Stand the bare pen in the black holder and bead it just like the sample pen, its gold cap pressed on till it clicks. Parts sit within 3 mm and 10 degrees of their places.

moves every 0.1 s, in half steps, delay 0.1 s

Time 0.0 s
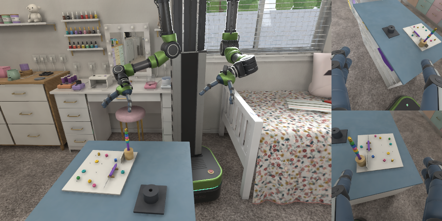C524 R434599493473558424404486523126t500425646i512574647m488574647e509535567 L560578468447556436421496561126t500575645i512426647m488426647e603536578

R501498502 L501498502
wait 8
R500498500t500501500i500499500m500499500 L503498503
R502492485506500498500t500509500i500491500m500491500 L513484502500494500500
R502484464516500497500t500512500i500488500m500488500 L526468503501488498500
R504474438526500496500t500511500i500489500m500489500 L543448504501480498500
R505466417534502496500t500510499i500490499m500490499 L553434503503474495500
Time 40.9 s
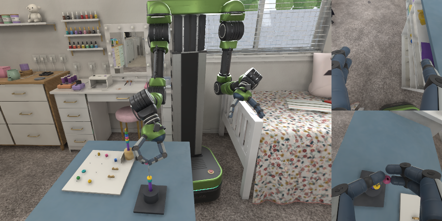C524 R483608386480564426407463493004t500489630i512507630m488513631e488589509 L598603468497564423400500504126t500575645i512426647m488426647e601605586

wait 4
R499498502
hold
hold
hold
R502504508498502501500
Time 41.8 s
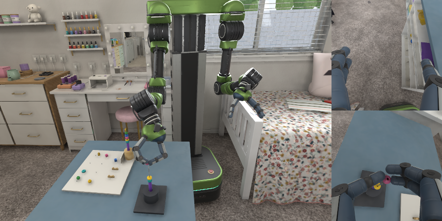C524 R483608386480564426407463493004t500489630i512507630m488513631e488589509 L598603468497564423400500504126t500575645i512426647m488426647e601605586

R505510511498502499500
R505514511
R504514507
R502514506
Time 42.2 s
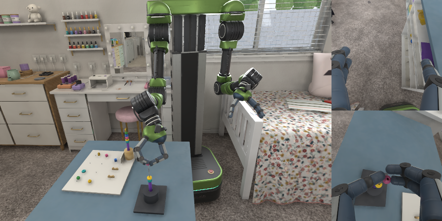C524 R484610387479563425407463494004t500489630i512507630m488513631e488590511 L598603468497564423400500504126t500575645i512426647m488426647e601605586

R501518504
R501528504
R501538502
R501546502
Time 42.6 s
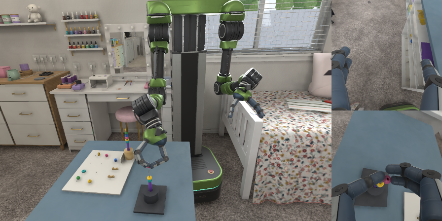C524 R484615387479563425407463494004t500489630i512507630m488513631e488591512 L598603468497564423400500504126t500575645i512426647m488426647e601605586

R501550502
R501544502
R501532504m500498499
R501518502t500501500m500499500
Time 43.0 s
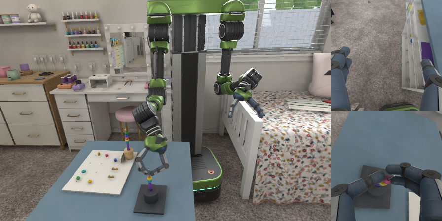C524 R484622387479563425407463494004t500489630i512507630m488513631e488591513 L598603468497564423400500504126t500575645i512426647m488426647e601605586

Rt500499500i500501500m500501500
Rt500498500i500503500m500502500
Rt500496500i500504500m500503500
Rt500495500i500505500m500504500
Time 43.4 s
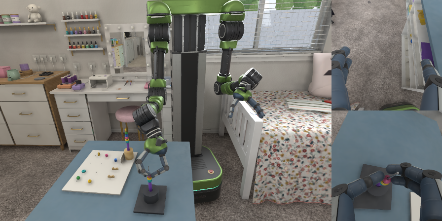C524 R484623387480563425407463494008t500487630i512509630m488515631e488592513 L598603468497564423400500504126t500575645i512426647m488426647e601605586

Rt500492500i500510501m500507500
Ri500509501m500504500
hold
Ri500504500m500500499
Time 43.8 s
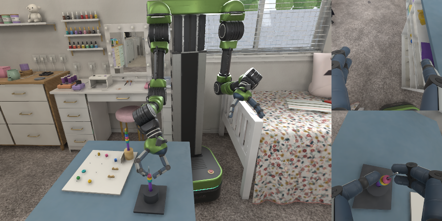C524 R484623387480563425407463494022t500479630i512518631m488520631e488592513 L598603468497564423400500504126t500575645i512426647m488426647e601605586

hold
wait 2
R498492521
R494488542t500501499
R489484555500504500500t500503498i500498499m500499499
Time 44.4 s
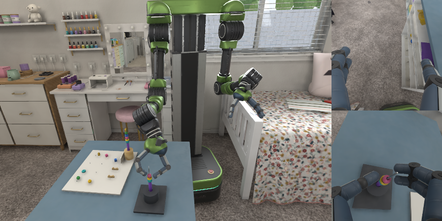C524 R484623388480563425407463494024t500479630i512520631m488519630e488593515 L598603468497564423400500504126t500575645i512426647m488426647e601605586

R483484555504510499500t500502500i500498500m500498500
R476488545509522495500t500502500m500499500
R465492531517534493500t500502500i500499500m500498500
R449494526522550489500t500500501m500501500
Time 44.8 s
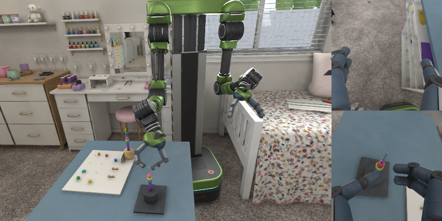C524 R481621397475566429406465500020t500481629i512518630m488518630e488595520 L598603468497564423400500504126t500575645i512426647m488426647e601605586

R437494525528562483500m500499500
R425494529531572478500t500499500
R417494531532578474500
R414494534531580470500
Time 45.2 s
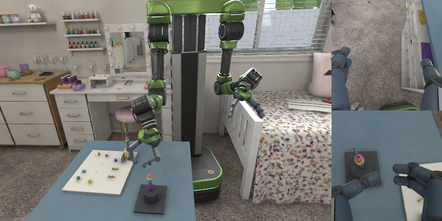C524 R470621401462578451408472527020t500481630i512518630m488518630e487593515 L598603468497564423400500504126t500575645i512426647m488426647e601605586

R413498536530582466500
R415502542525582463500
R417508550522582462500
R420518561517582459500
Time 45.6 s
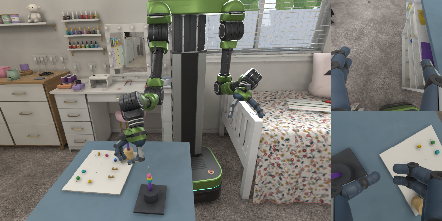C524 R456621408463591482424481562020t500481629i512518630m488517630e481589510 L598603468497564423400500504126t500575645i512426647m488426647e601605586

R426526572513582459500
R434540586507580460500
R444552598503578461500
R457564607500572466500
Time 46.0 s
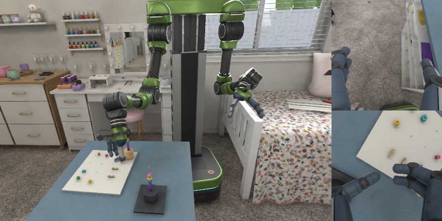C524 R444627420482598502456490589020t500481629i512518630m488517630e476591515 L598603468497564423400500504126t500575645i512426647m488426647e601605586

R468568610497568470500
R477568605494560475500
R483562597494552479500
R488550579494542485500
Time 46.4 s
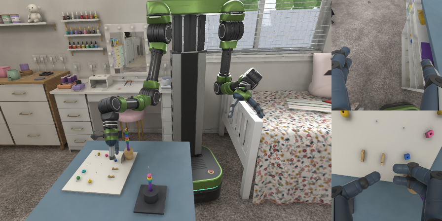C524 R440638437500600503490497599020t500481629i512518630m488517630e477598530 L598603468497564423400500504126t500575645i512426647m488426647e601605586

R491536559495530489500
R494522537498518492500
hold
hold
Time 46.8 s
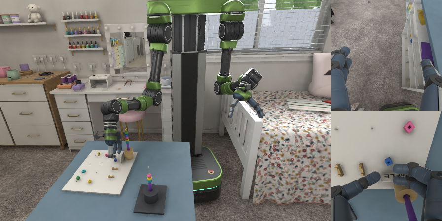C524 R438644446507600500507499600020t500481629i512518630m488517630e479601537 L598603468497564423400500504126t500575645i512426647m488426647e601605586

hold
hold
R501508502498496501500
R501518502498494501500
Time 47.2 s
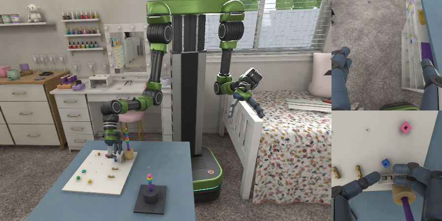C524 R438644446507600500507499600020t500481629i512518630m488517630e479601537 L598603468497564423400500504126t500575645i512426647m488426647e601605586

R501526502498492501500
R501526502
R501524502500496500500
R501520502
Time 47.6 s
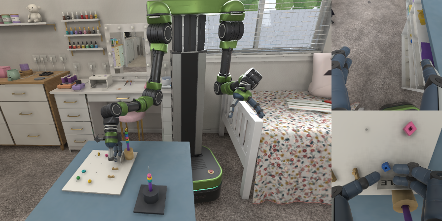C524 R438649447507600500504500600020t500481629i512518630m488517630e479601538 L598603468497564423400500504126t500575645i512426647m488426647e601605586

R501512502
hold
R501502502
Rt500504500i500496500m500497500
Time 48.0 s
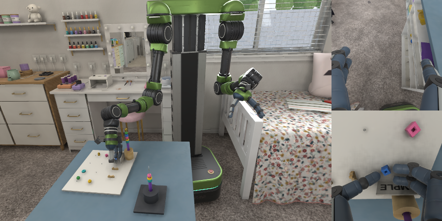C524 R438650447507600500503500600020t500481629i512518630m488517630e479601538 L598603468497564423400500504126t500575645i512426647m488426647e601605586

Rm500496500
Rt500504500i500495500
Rt500504500i500495500m500496500
Rt500504500i500495500m500496500
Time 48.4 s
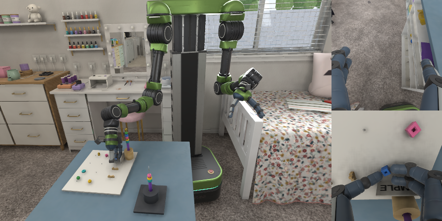C524 R438651447507600500503500600011t500485629i512513630m488513630e479601538 L598603468497564423400500504126t500575645i512426647m488426647e601605586

Rt500504500i500495500m500496500
Ri500498500m500496500
Rt500499500i500501500m500496501
Rm500496501
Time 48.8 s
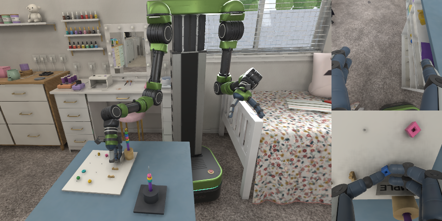C524 R438650447507600500503500600005t500488630i512512631m488509630e479601538 L598603468497564423400500504126t500575645i512426647m488426647e601605586

Rm500495500
Rt500502499i500498499m500500499
Rt500504499i500497499m500500499
R501496502
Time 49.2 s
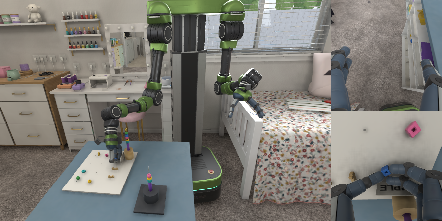C524 R438651447507600500503499600004t500488629i512512631m488506630e479601538 L598603468497564423400500504126t500575645i512426647m488426647e601605586

R501486502t500503499i500497499
R502474499
R501458498500498500500i500496498
R503444491499496498500
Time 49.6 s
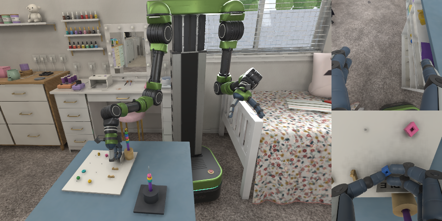C524 R438647446507600500503500600003t500489629i512512631m488507630e479601537 L598603468497564423400500504126t500575645i512426647m488426647e601605586

R507432469500490494500
R513424444500486487500
R516418422503480482500
R521414408504476480500
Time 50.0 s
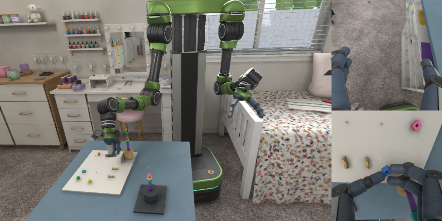C524 R440636439513599501496499600003t500489629i512512631m488507630e475597529 L598603468497564423400500504126t500575645i512426647m488426647e601605586

R523412403504474478500
R529412402504474480500
R537414401503476482500
R550420402502480487500
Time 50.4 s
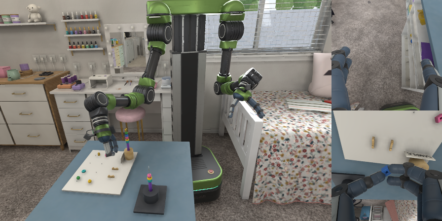C524 R444623423523597507482498598003t500489629i512512631m488507630e467586511 L598603468497564423400500504126t500575645i512426647m488426647e601605586

R566428405500484492500
R579440409499488498500
R594452418497494505500
R607464426495498510500
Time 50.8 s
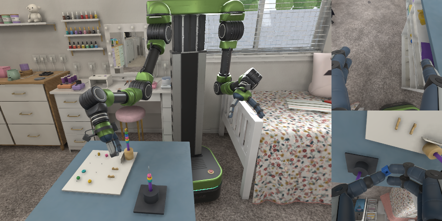C524 R455613408525596509474498597003t500489629i512512631m488507630e468576498 L598603468497564423400500504126t500575645i512426647m488426647e601605586

R618476433490504516500
R622484441489506520500
R616490449490508522500
R606492456491508519500
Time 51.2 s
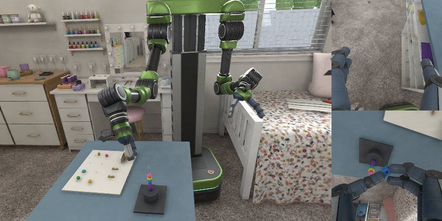C524 R474610397516599504477499597003t500489629i512512631m488507630e479575494 L598603468497564423400500504126t500575645i512426647m488426647e601605586

R585494464492506515500
R565494474495504512500
R539496484496502507500
R519496494
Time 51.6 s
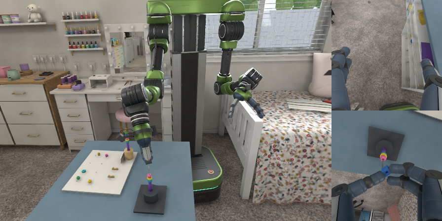C524 R485610391508600501479500598003t500489629i512512631m488507630e486574492 L598603468497564423400500504126t500575645i512426647m488426647e601605586

hold
hold
hold
R500500500503500503500
R500504500506502507500
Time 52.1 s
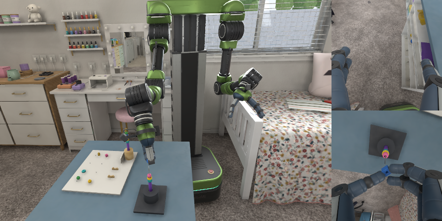C524 R486609391508600501480501598003t500489629i512512631m488507630e487574492 L598603468497564423400500504126t500575645i512426647m488426647e601605586

R499504498509502508500
R500506500509500510500
R498506499509500510500
R499506498509500510500
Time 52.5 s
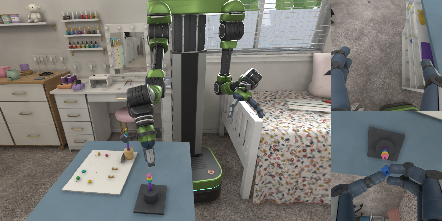C524 R486611391503600505480495598003t500489629i512512631m488507630e488571489 L598603468497564423400500504126t500575645i512426647m488426647e601605586

R498510501
R501512502
R501514502502500501500
R501518502
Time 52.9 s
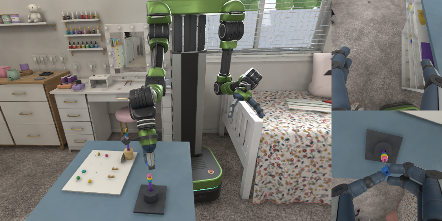C524 R486613390500600509480491598003t500489629i512512631m488507630e488569488 L598603468497564423400500504126t500575645i512426647m488426647e601605586

R501530502
R501540502
R501542504
R501534502t500501500
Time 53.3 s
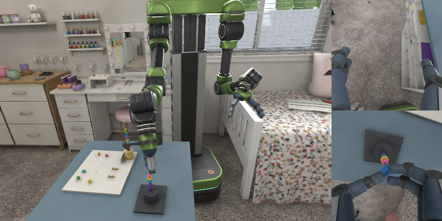C524 R486618390500600510480490598003t500489629i512512631m488507630e488570488 L598603468497564423400500504126t500575645i512426647m488426647e601605586

R499522502i500499499
Rt500499500i500501500m500501500
Rt500498500i500502500m500503500
R501500504t500496500i500504500m500504500
